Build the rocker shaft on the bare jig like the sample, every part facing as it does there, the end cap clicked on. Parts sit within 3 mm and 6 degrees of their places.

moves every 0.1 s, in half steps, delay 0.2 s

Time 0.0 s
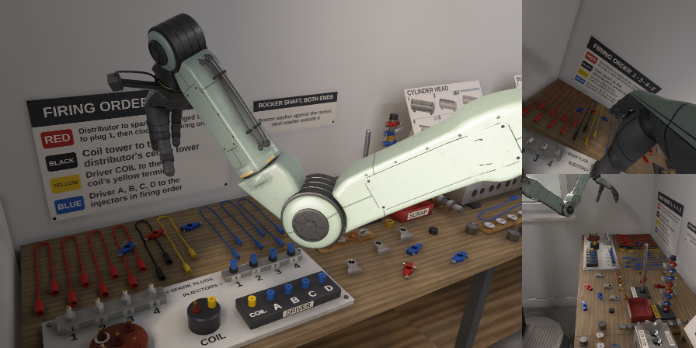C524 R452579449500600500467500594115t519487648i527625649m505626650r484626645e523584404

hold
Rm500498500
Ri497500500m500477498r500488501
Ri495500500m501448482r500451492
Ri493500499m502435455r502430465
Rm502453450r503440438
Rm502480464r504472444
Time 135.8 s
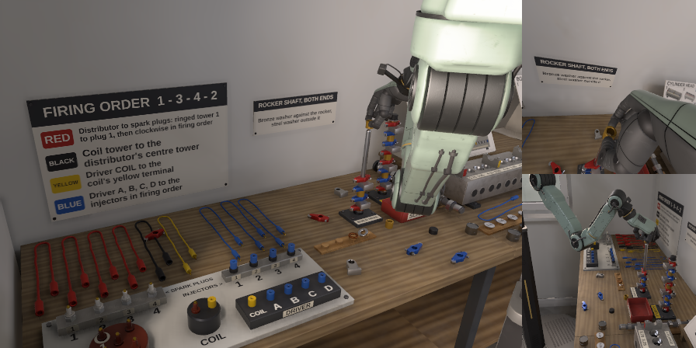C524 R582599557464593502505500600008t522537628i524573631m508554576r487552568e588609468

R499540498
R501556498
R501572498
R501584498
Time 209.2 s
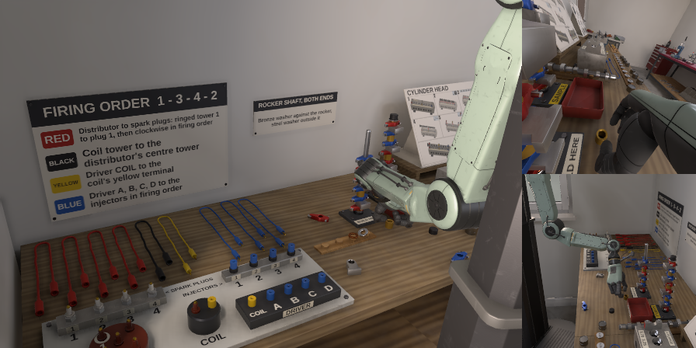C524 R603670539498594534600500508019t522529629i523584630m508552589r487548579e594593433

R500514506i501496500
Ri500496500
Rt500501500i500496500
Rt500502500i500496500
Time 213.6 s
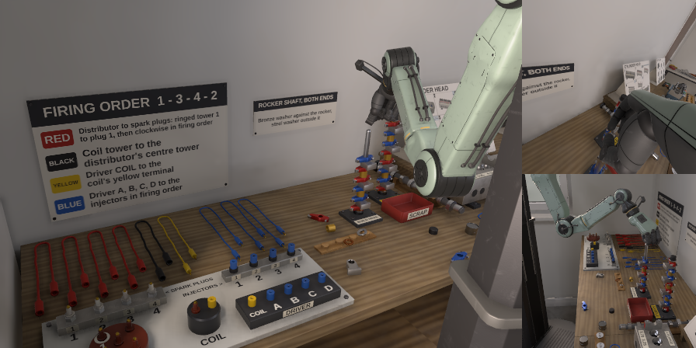C524 R586598566473594520560501580001t522542629i524571630m508552589r487548579e594588453

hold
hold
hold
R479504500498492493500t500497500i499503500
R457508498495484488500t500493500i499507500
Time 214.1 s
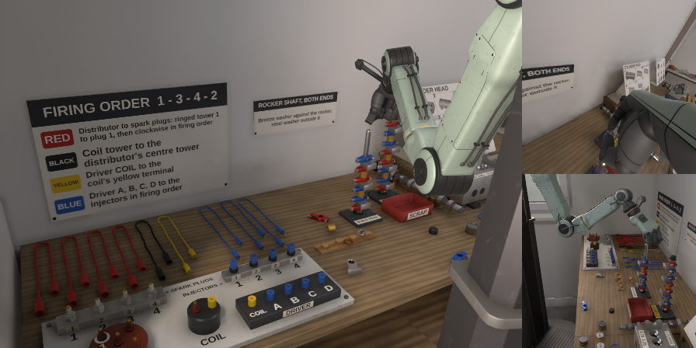C524 R586597566473594520560500580002t522541629i524571630m508552590r487548580e594588453

R442512493492478485500t500490500i499510500
R434518491489476482500t500490501i499509500
R434524489489474480500t500494500
R441528489490474478500
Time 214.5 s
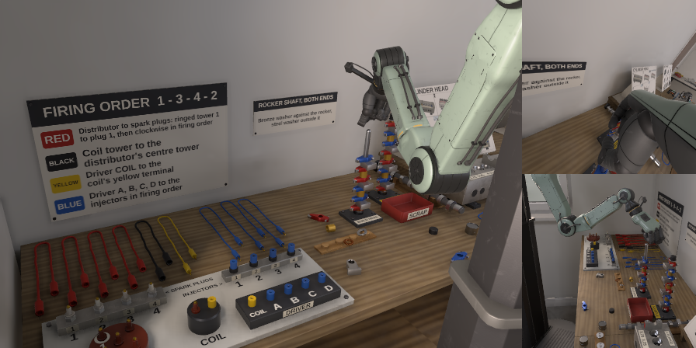C524 R576600565480597512549499587013t522534629i523579630m508553590r487548580e590587455

R448534485492474479500
R454540480492474479500
R461548476492474477500
R468556474495474476500
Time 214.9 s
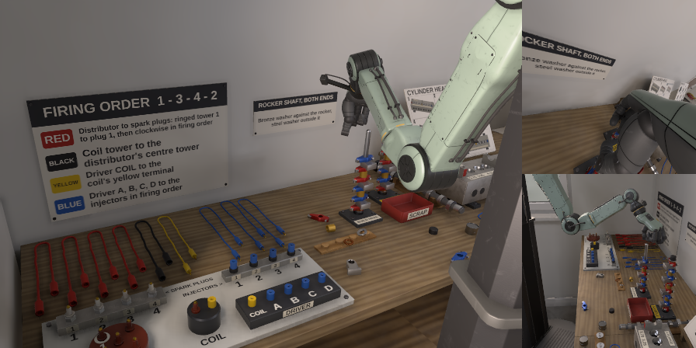C524 R564607561495600502530499595019t522530629i523583631m508553590r487548580e585586455

R474562469497476476500
R479568467497476476500
R483574464499476477500
R487576461499476477500
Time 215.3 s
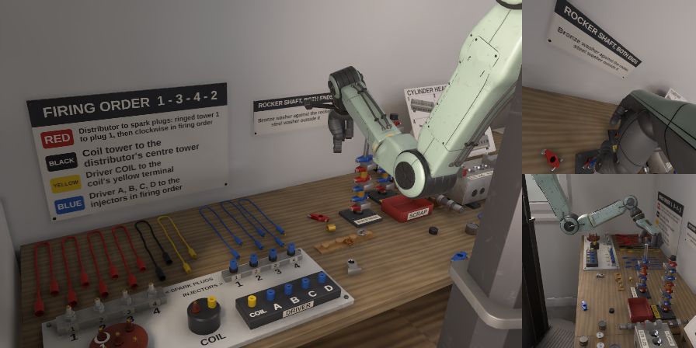C524 R558620555514599499511499599019t522529629i523583631m508553590r487548580e584588448

R488580457501476475500
R490582455501474475500
R493584454503474476500
R493586452505476476500
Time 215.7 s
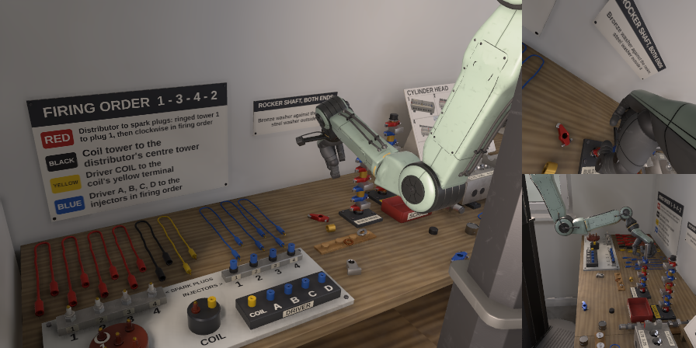C524 R556637546533594503492500600019t522529629i523583631m508553590r487548580e586591438

R495584455505478476500
R497574460506480481500
R499556468504484487500
R497536480503490490500
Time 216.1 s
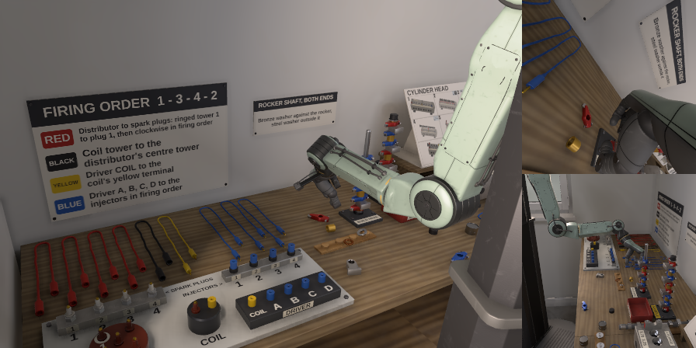C524 R556655537549586513474500597019t522529629i523583631m508553590r487548580e589593430

R498518491
hold
hold
hold
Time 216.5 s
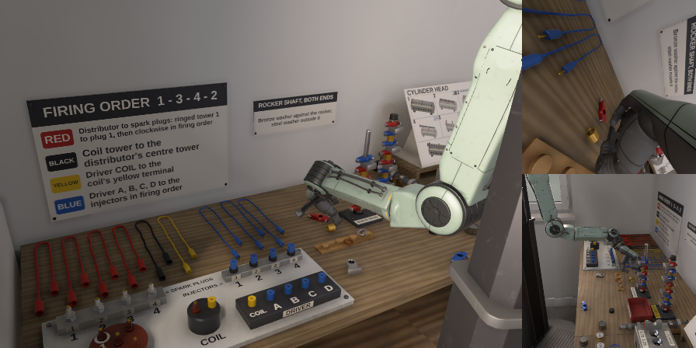C524 R556662533553583518468500595019t522529629i523583631m508553590r487548580e589593428

hold
R504516501
R508532502
R510538503
R508536502t500502500i500498500
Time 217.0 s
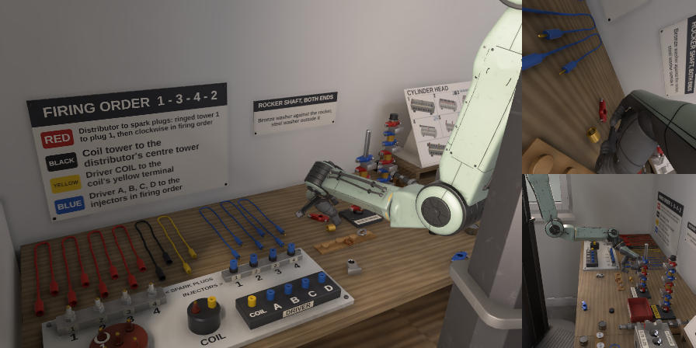C524 R556664533553583518468500595019t522529629i523583631m508553590r487548580e589593429

R506532502t500505500i500495500
R502526501
Ri500495500
R500502500i500495500
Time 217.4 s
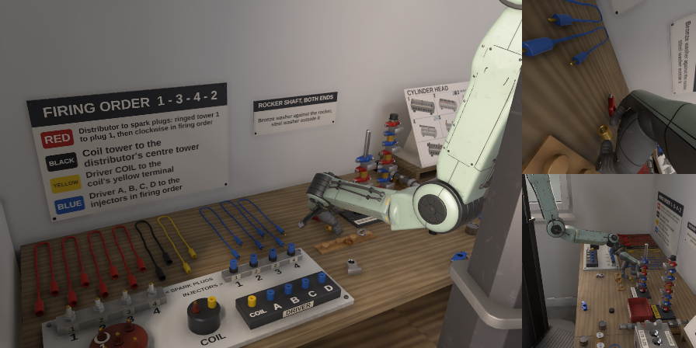C524 R558672534553583518469500595015t522532629i523580631m508553590r487548580e588593430

R500500500t500501500i500495500
Rt500502500i500495500
Rt501503500i501495500
Rt500500499i500499499
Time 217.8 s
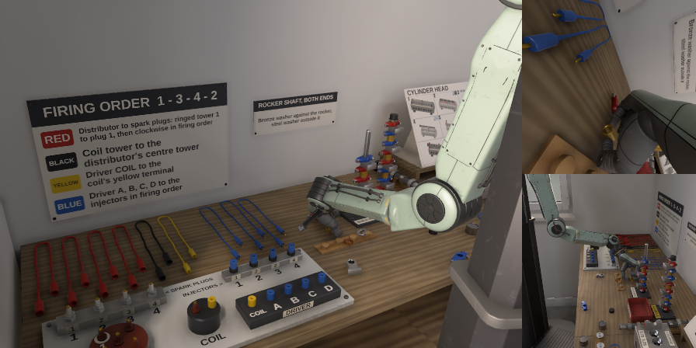C524 R558673534553583518468500595010t522535629i524575631m508553590r487548580e588593430

Rt501502498i501497498m500500498r500500498
Rt501506497i501494496m500499496r500500496
hold
R500496500498500506500t500507498i501492497m500500496r500500496
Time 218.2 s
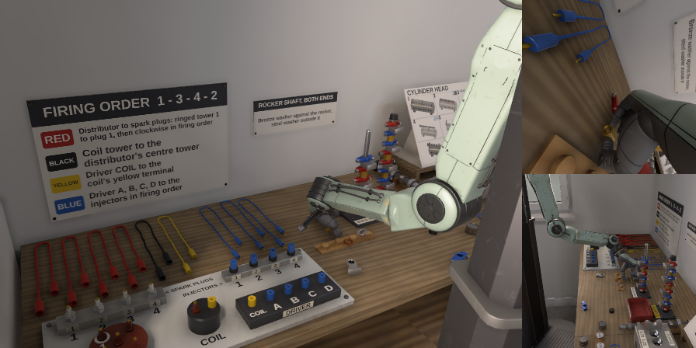C524 R558673534553583518468500595008t523536628i524573630m508552588r487548578e588593430

R500494500496500513500m500500496r500500497
R498490499492500519500m500500496r500500497
R498490499491500524500m500500496r500501497
R494492498492500529500
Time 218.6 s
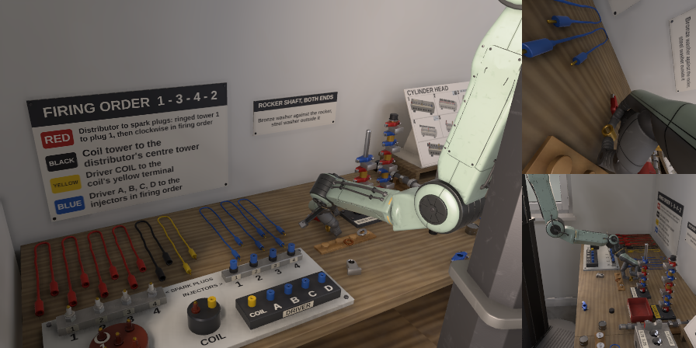C524 R557672533545588515468500595007t522536628i524573631m508552583r487548573e590593429

R491494495491500531500m500500496r500501497
R487494494490500533500
R485496496488500534500m500501497r500501497
R483498495488500534500
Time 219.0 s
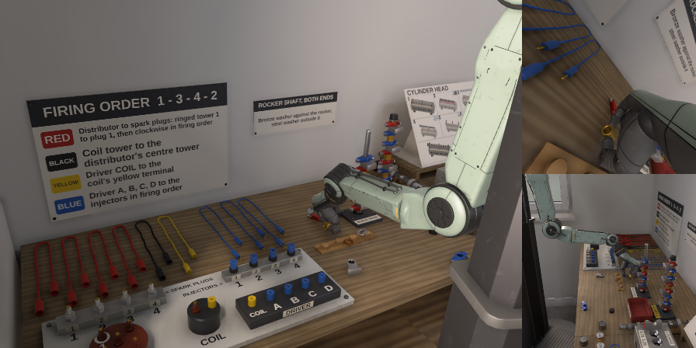C524 R554671532524597508468500595007t522537628i524573631m508552578r487549570e593594426

R483500495490500535500
R481500494490500535500m500501499r500502499
R479500492488502534500
R481502492488502534500
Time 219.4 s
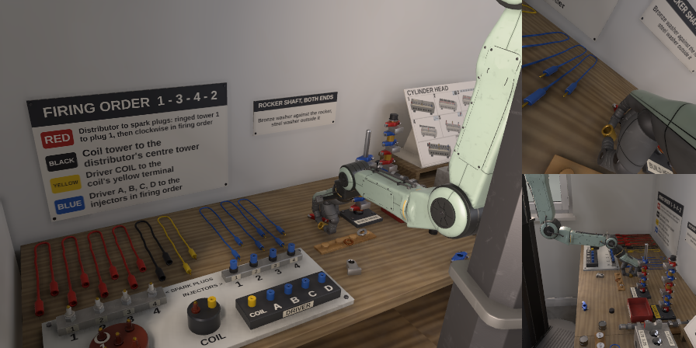C524 R549671531498600500468500595008t522537628i524573631m508553577r487551568e594594426

R481504494490500535500
R483504495490500535500
R485504494488500534500
R485506494489500532500
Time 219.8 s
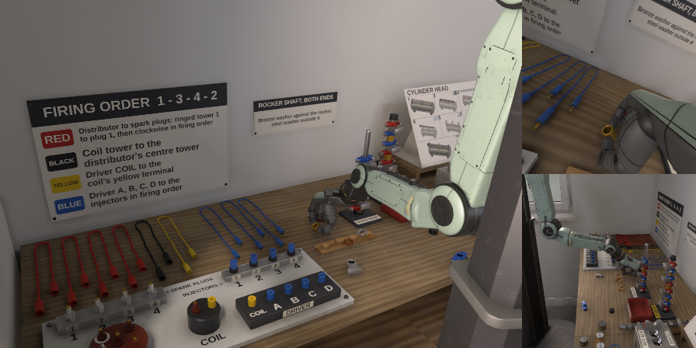C524 R544671529473596491469500595008t522537628i524573631m508554576r487552567e595594427

R488506497491500531500
R492508498492500529500
R494512498490500526500t500505498i501494497
R498510499494500521500t500502499i500498499
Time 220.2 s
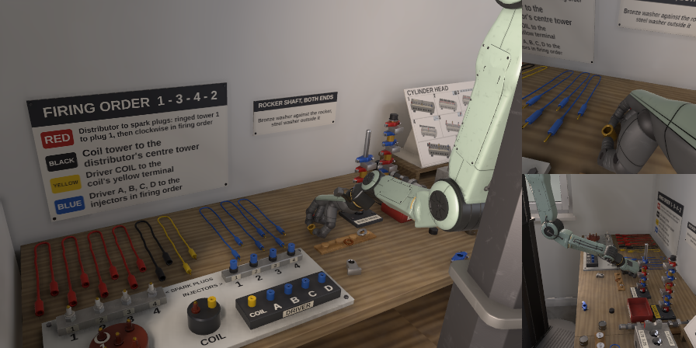C524 R540672528451586484469500595008t522537628i524573631m508554576r487552567e595593431

R500508500496500515500t500499500i500501500
hold
Rt500498500i500501500
hold
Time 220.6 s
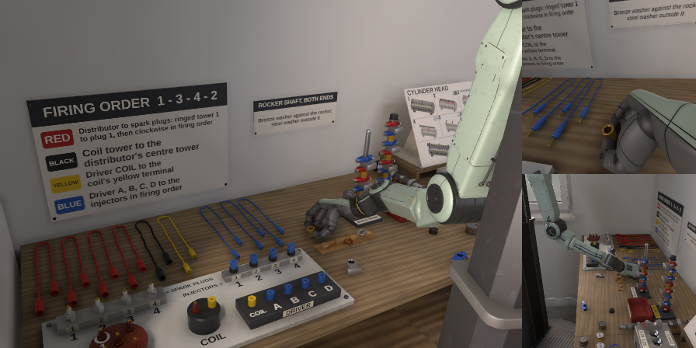C524 R539674528441579481469500595009t522536628i524574631m508554576r487552567e596593435

Rt500496501i499503500
Rt500493501i499509499m500499504r500498503
Rt500492501i499509499m500500507r500496505
Rt500496500m500500507r500497510
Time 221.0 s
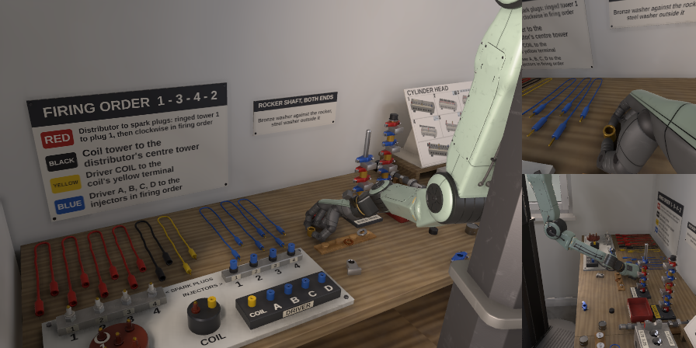C524 R539674527442579481469500595015t522531629i523578631m508554577r487552568e596593435

Rt501500499m500500507r500500508
Rt500502499m500499506r500499507
R500500500502500494500m500499505r500500507
R500500500504500487500r500500507
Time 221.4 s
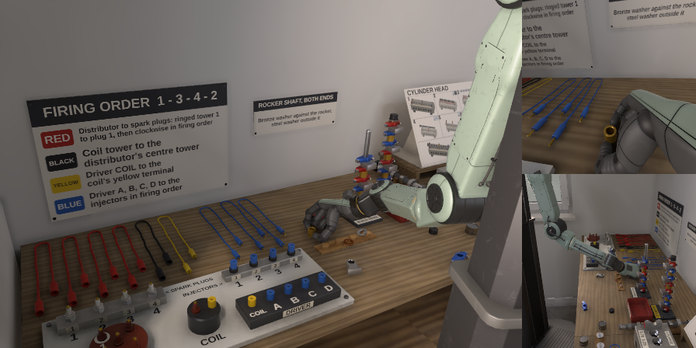C524 R539674527442579481469500595022t522528629i523584630m508553586r487549577e596593434

R498498499506500479500m500500502r499501506
R498496499507500475500r500500499
R501494498507500475500r500500496
R500496500509500478500t500501500i500499500
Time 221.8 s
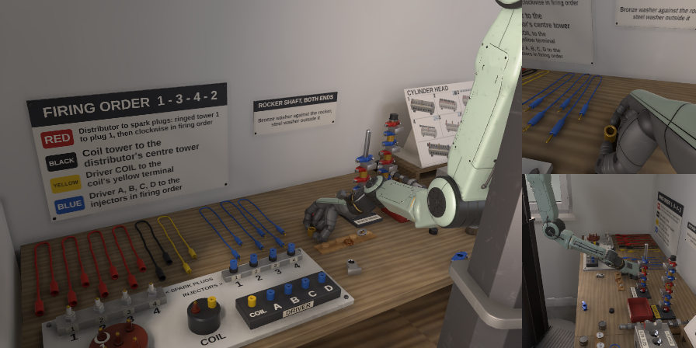C524 R540674527454587485469500595020t522529628i523584630m508552590r486548584e595594431

R500498500507500483500t500504500i500495500
R500498500503500488500r500500499
R500498500502500494500t500504500i500495500
Ri500495500
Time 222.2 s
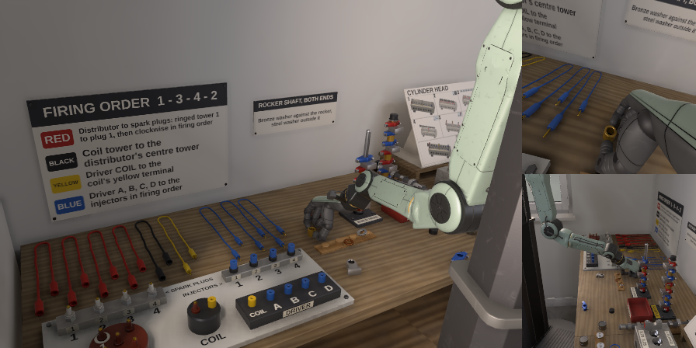C524 R540673528466593489469500595016t522532628i523581630m508552590r487548580e595594428

hold
Rt500502500i501495500
Rt500502500i501495500
Rt500503500i501495500
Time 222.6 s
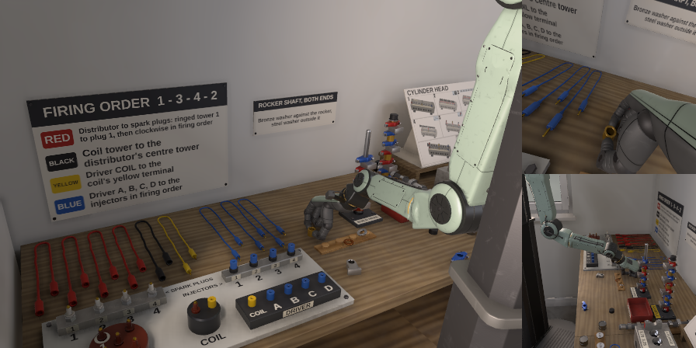C524 R540673528467594489469500595011t522534628i524576630m508552590r487548580e595594428

Rt500499500i500499500
Rt500502498i500498498m500500498r500500498
R500496500t501505498i501495497m500499496r500500496
R500474500t501507497
R501446502t501507498i501493497m500500496r500500496
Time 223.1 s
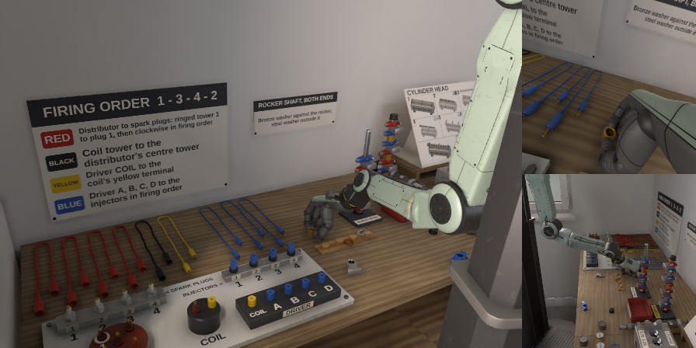C524 R540673528467594489469500595009t522535628i524573630m508553589r487548579e595594428

R503424511500498500500m500500496r500500497
R507410519500496500500m500500496r500500497
R509402526500494500500m500500496r500501497
R511400528498494499500
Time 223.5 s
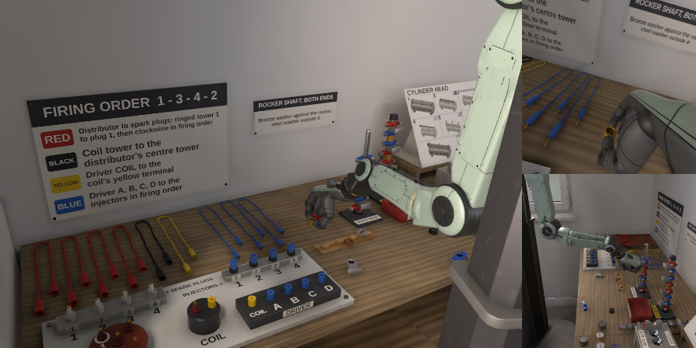C524 R541660529467594489468499595007t523537628i524573630m508552583r487548574e595594426

R510398530498494499500m500500496r500501497
R512398531500494500500
R516398532500494500500m500501497r500501497
R522400531498494499500
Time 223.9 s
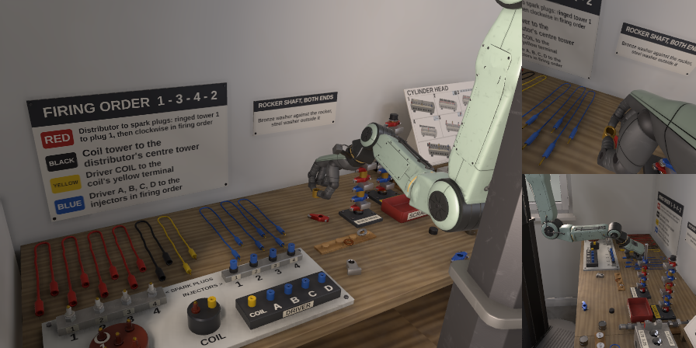C524 R543638535468594488464499593007t523537628i524573630m508552579r487550571e595593432

R534404535498494499500
R543410538500494500500m500501499r500501499
R557418540500494500500
R570428539498494499500
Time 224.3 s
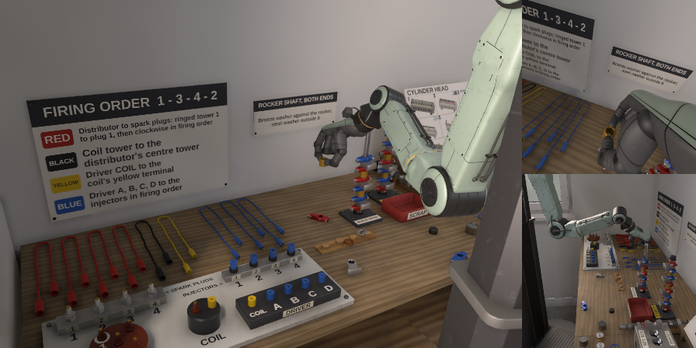C524 R549616542468594487461499592007t523537628i524573630m508553577r487550568e595591444

R579440538498494499500
R585452537500494500500
R585464535
R580472532498498499500
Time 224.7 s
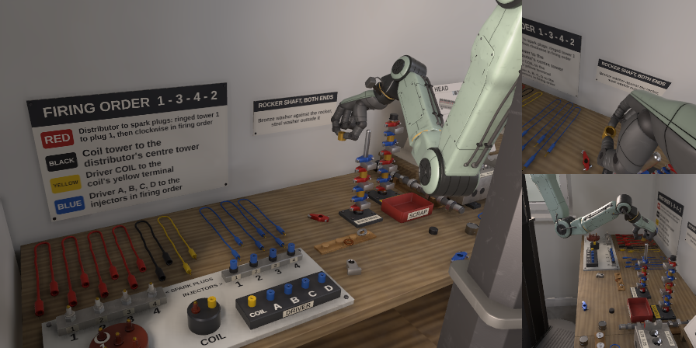C524 R565601551469594485456500590008t523537628i524573630m508554576r486551568e600586458

R560482524498498499500
R537488515500498500500
R519494508
hold
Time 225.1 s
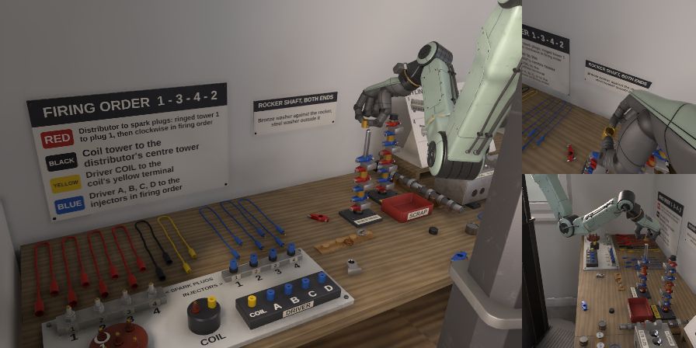C524 R580596557469594484455500589008t523537628i524573630m508554576r486551568e605582465

hold
hold
hold
R500514500
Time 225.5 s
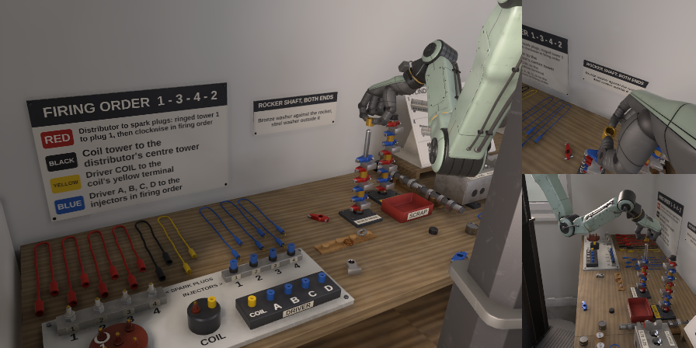C524 R582596557469594484454500589008t523537628i524573630m508554576r486551568e606582465

R501526498499500502500
R499530498
R500530500
R500536500
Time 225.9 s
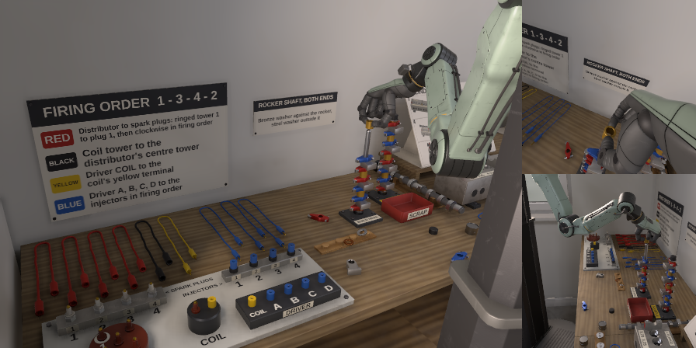C524 R582599557468593484454500589008t523537628i524573630m508554576r486551568e606583464

R501546498
R501560498
R501572498t500504499i501494498
R501564498500500500500t500501499i500498499
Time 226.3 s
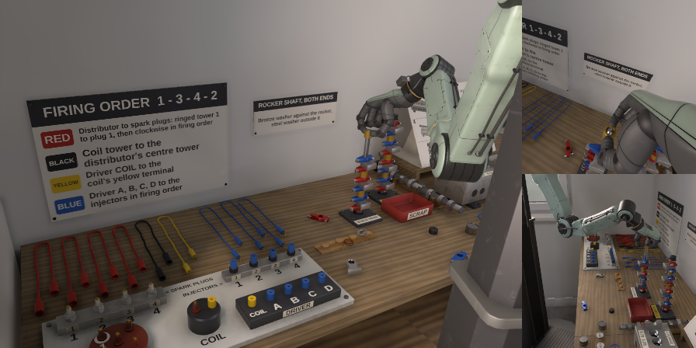C524 R582608557468593484454500589008t523537628i524573630m508554576r486551568e605584461

R501544498t500499500i500501500
R501522498
Rt500499500i500501500
Rt500499500
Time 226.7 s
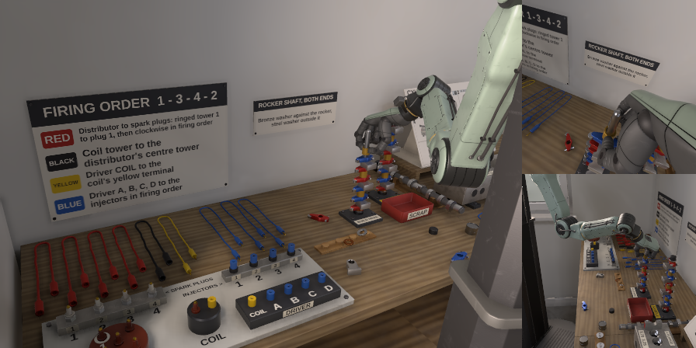C524 R582620557468593484454500589009t522536628i524575631m508554576r486551568e605585458

Rt500496500i499503500
Rt500493501i499508499m500499504r500499503
Rt500493501i499510499m500498508r500498507
Rt500497500i499506500m500498509r500497508
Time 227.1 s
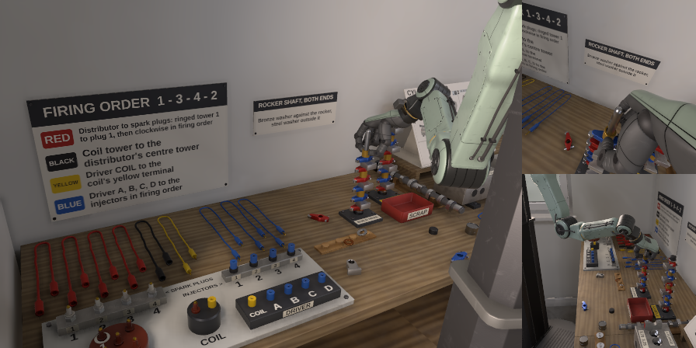C524 R582620557468593484454500589013t522533628i523577631m508554576r486551568e605585458

Rm500500507r500498508
R500496500m500501506
R504480501i500499500r500500503
R513462506
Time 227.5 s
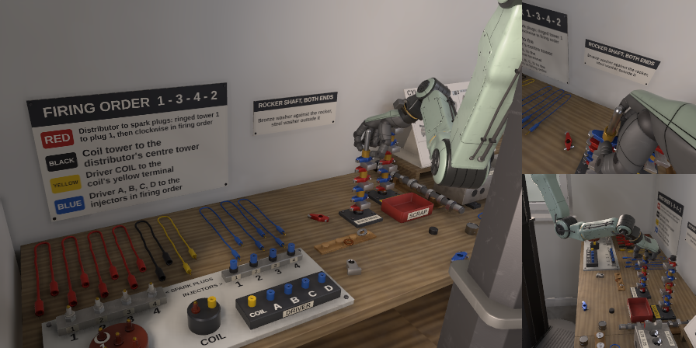C524 R582620557468593484454500589021t522529629i522585630m508552586r487548577e605585458

R531464515r500500501
R547478518
R560498507500502500500
R565514486500506500500
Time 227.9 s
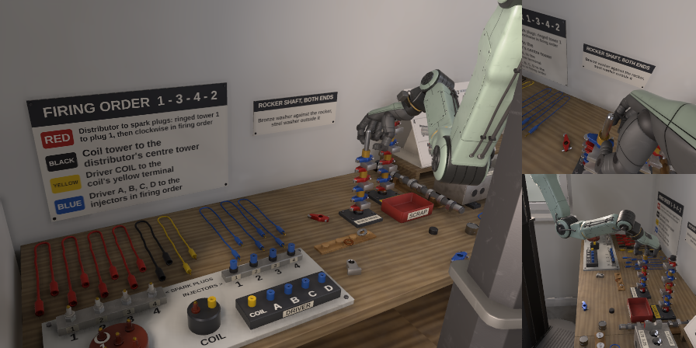C524 R586614559468593484454500589021t522529628i522584630m508553589r487548579e608583463

R566528461500510500500
R565540442500510500500
R563546435501512498500
R563548435499512498500
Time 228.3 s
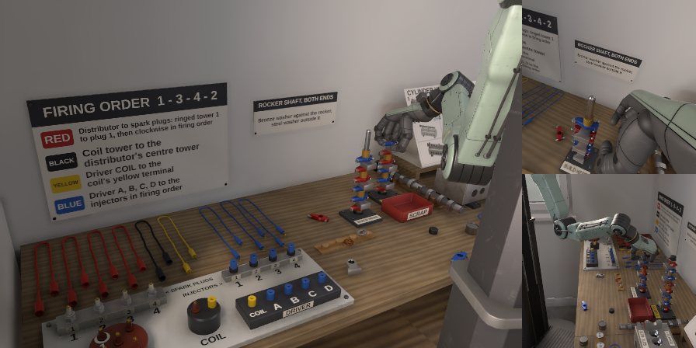C524 R601618554467593486459499591020t522529628i522584630m508553589r487548579e611586455

R561550434498510499500
R560552436500510500500
R558552436501512498500
R557552433499510498500
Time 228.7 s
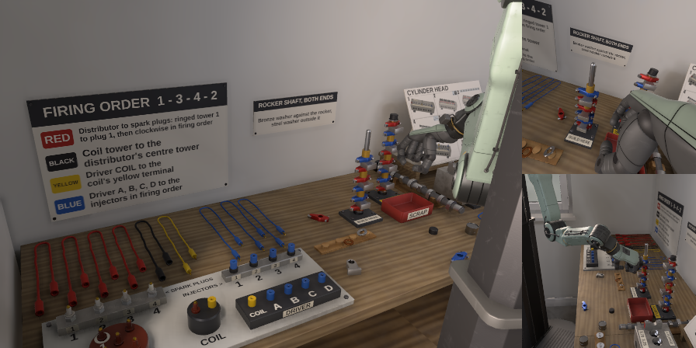C524 R615628540466593489467499594020t522529628i522584630m508553589r487548579e611591441

R555554433499510498500
R555556435499510498500
R555558435498510499500
R552558436498510499500
